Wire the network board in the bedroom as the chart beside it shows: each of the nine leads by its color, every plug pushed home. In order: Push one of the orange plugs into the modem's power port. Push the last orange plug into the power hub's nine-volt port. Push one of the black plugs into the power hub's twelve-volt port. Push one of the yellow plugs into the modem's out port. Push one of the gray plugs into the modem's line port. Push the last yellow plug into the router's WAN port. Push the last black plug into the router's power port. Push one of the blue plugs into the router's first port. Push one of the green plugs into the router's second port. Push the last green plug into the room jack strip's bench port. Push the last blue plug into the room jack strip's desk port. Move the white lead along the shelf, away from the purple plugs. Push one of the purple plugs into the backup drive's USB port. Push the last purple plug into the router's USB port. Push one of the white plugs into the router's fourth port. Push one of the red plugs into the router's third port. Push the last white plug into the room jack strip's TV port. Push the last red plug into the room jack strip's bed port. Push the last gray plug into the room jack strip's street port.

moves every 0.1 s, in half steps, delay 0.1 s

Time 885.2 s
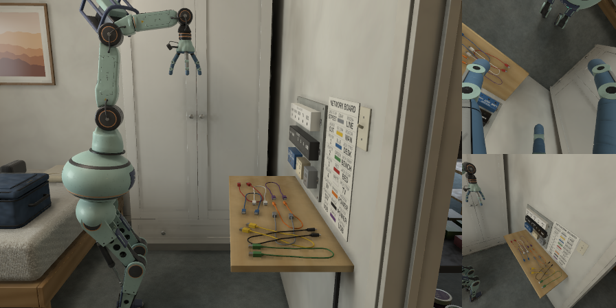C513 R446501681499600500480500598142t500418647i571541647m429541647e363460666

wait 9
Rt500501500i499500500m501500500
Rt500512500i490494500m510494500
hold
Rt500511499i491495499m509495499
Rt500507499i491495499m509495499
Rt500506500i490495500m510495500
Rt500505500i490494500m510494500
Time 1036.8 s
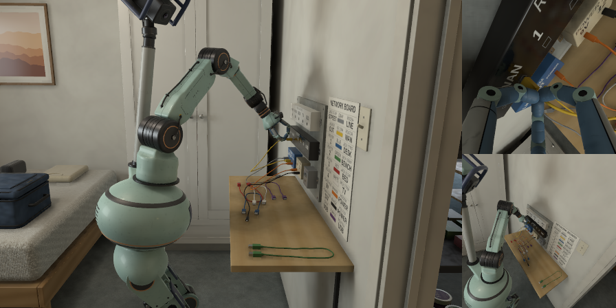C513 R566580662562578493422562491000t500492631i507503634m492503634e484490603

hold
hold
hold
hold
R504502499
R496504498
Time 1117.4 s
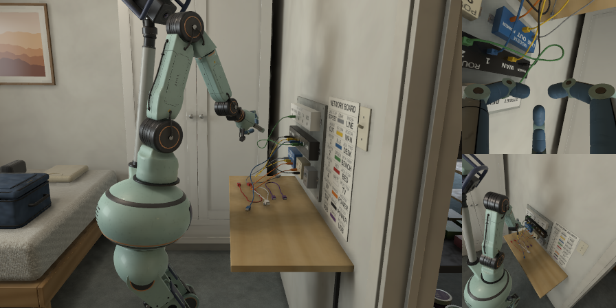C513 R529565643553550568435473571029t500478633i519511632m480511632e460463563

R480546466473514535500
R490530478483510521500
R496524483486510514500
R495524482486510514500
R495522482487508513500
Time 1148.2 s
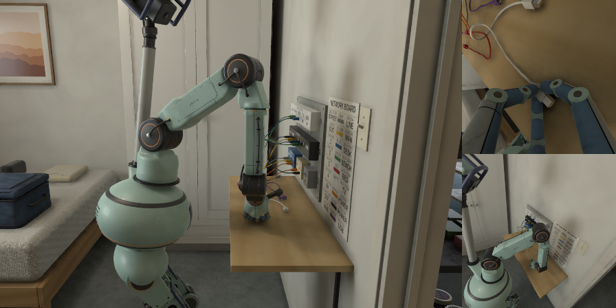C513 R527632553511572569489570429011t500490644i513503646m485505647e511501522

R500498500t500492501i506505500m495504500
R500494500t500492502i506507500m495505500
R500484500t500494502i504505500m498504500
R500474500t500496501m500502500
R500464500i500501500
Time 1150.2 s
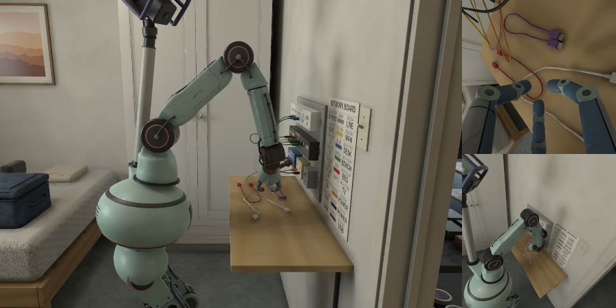C513 R540616595501572569499569428028t500479646i519511646m480511646e507489552

R543540558500498500500
R532532534
R519520514
hold
hold
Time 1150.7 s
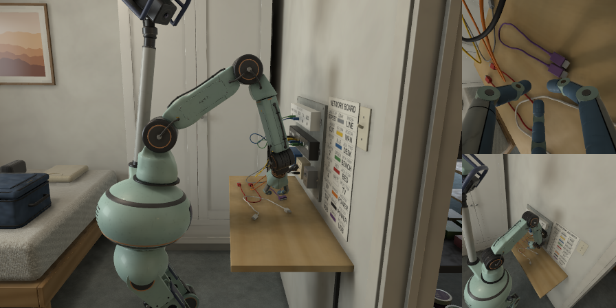C513 R548624606499572569500569428028t500479646i519511646m480511646e514498560

hold
R508502497502512499500t500498500i501501500m500501500
R516506495502522499500
R519508492502530499500
R522508493504532499500
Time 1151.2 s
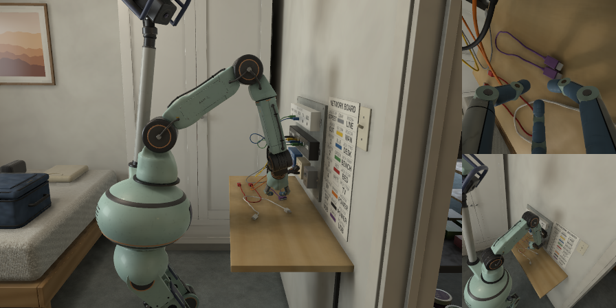C513 R550625605507572569493570429030t500477646i520511646m480511646e514499560

R522508493504532499500
R520510494503530498500
R517520503502522499500
R513530513500512500500
R508528512
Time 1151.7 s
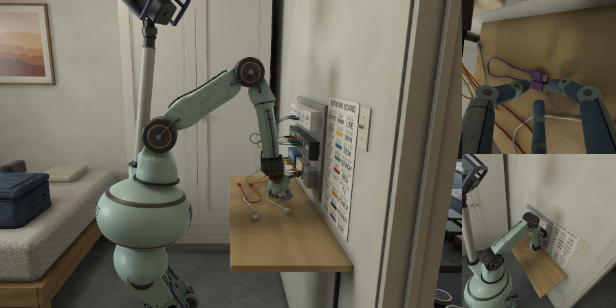C513 R556629604525570567476572435030t500477646i520511646m480511647e516501560

R504520509
R499512510
R497504514
R497502517i500502501m498502501
R496502519
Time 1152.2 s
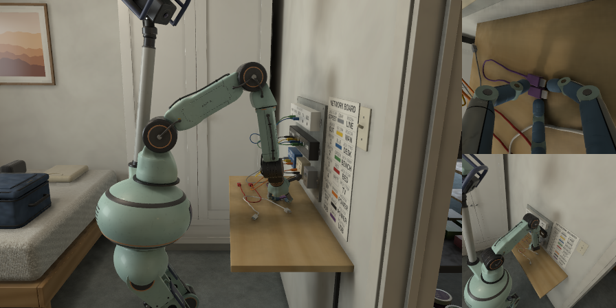C513 R557633607526570567475572435028t500477646i520510646m482510646e518505563

R496502519m497503501
R497502517i501503501
Rm497504502
Ri501504501m497504502
hold
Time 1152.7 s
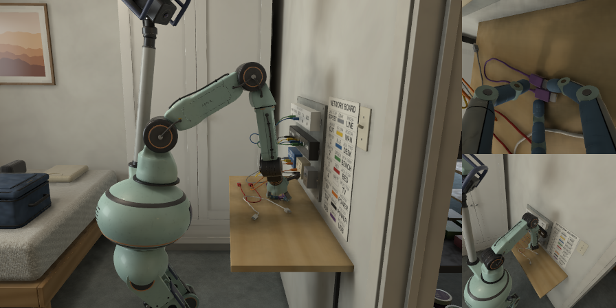C513 R556632611526570567475572435029t500477646i520510646m481510646e518504566

R499504503
Rt500505500i496500501m502500502
Rt500511500i491496500m508496501
R498506504t500503500i498500500m501500500
R499506503t500502498i495498497m505498497
R500506500t500503497i491497495m509497495
Rt500507496i488495494m512495494
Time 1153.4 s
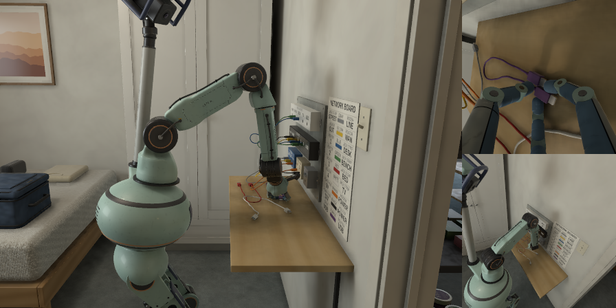C513 R556633611526570567475572435019t500483646i516507646m484507646e518505566

R497498499
R496482498t500504498i489496495m511497495
R491462497
R474450486502496499500t500501500
R457444471502492499500
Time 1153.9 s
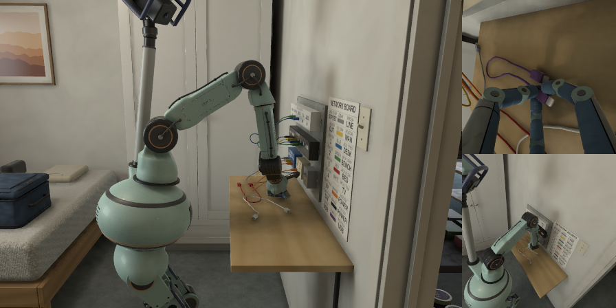C513 R555630611526570567475572435010t500490642i514504644m486503644e516502565

R454444459500490500500
R460448450500490500500
R470462436502492499500
R481474424502492499500
R490486416
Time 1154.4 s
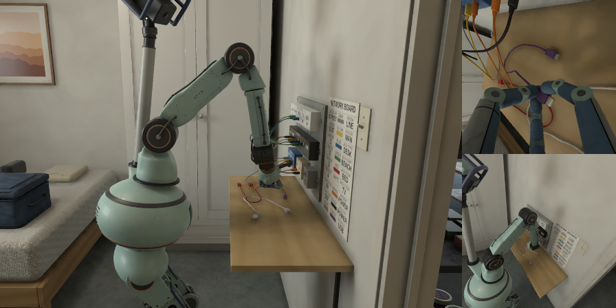C513 R544616599522569569481573434010t500490642i514504644m486503644e507489556

R499494415501494502500
R502498412
R501498415500494500500
R501498415
R503500414498496501500
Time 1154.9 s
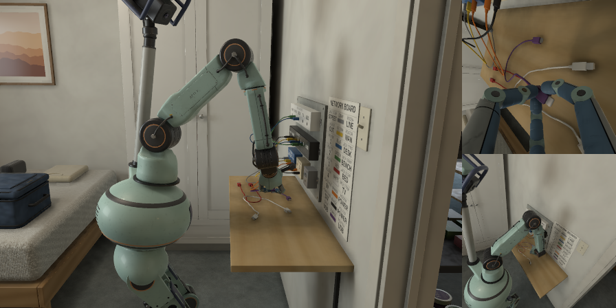C513 R543613576519568571484573434010t500490642i514504644m486503644e505488541

R501504415498494501500
R501506415499494498500
R501514418500496500500
R501522418498496501500
R501534422498496501500
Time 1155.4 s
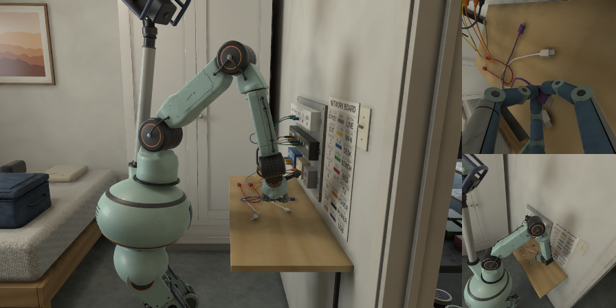C513 R543615553516568572488573433010t500490642i514504644m486503644e505492527

R500542428498496501500
R500550438497496502500
R498556446
R498550468498498501500
R498538487
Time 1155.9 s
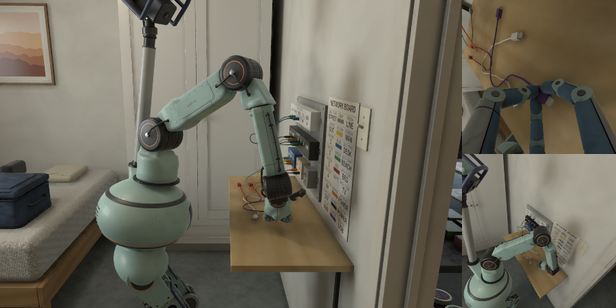C513 R543627535512569571489572432010t500490642i514504644m486503644e509503514

R499520498
R500506500
hold
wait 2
R501500502i494498497m507499497
R501502502i499500500m501500500
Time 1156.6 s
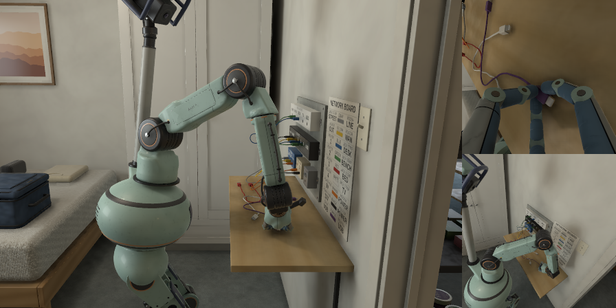C513 R543632533512569571489572431010t500490642i514504644m486503644e511508512

R503502501t500498500i501501500m499501500
Rt500497500i502502500m498502500
R500496500
R498492501
R500482500
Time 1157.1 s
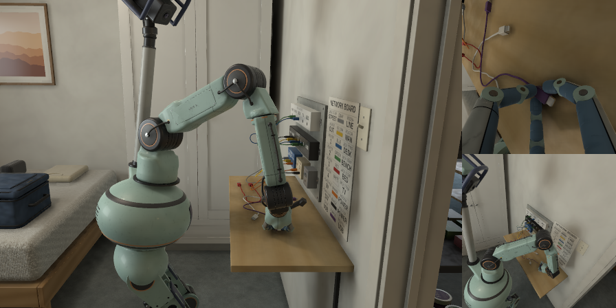C513 R543632533512569571489572431015t500487642i516506644m483504645e511508512

R500474500
R500466500t500496502i501502501m499503501
R498464501t500494503i502503501m498504501
R498476501t500493504i502504502m498505502
R500492500
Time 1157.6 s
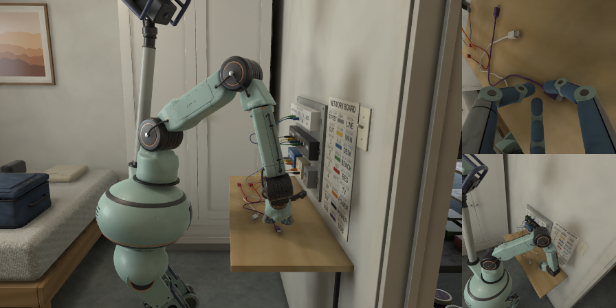C513 R543624533512570571489572431019t500484644i517507645m483507645e508502514

Rt500497501i502502501m499503501
hold
R500498500500498500500
R497492502496488498500t500499500
R493484504494472494500
